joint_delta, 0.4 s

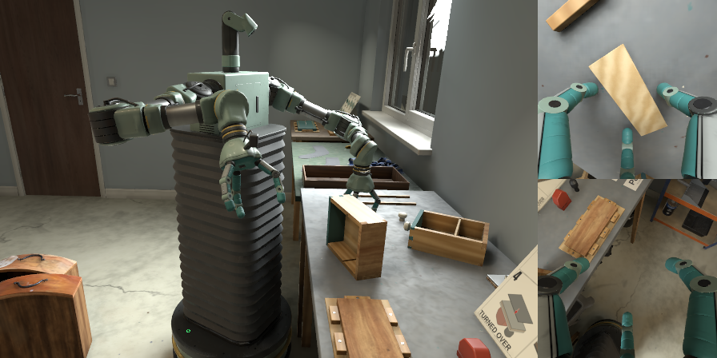R joints 63 82 -55 121 91 -104 -141, 467 -505 1060, 48 -31 -82, -80 -55 -26, 117, tips 0 -67 147, 58 33 147, -58 34 147. L joints 66 24 -81 89 101 -106 -52, 511 101 835, 0 -1 -100, 86 51 0, 92, tips 0 54 147, 47 -27 147, -46 -27 147. Torso joints 409. Base. Camera 904 -1118 1365, -51 80 -31, 84 54 1

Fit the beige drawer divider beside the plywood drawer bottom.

R500500500499500500500501t500500500i500500500m499501499 L499500500501497501500481t500493500i495503500m506504500 B500500500
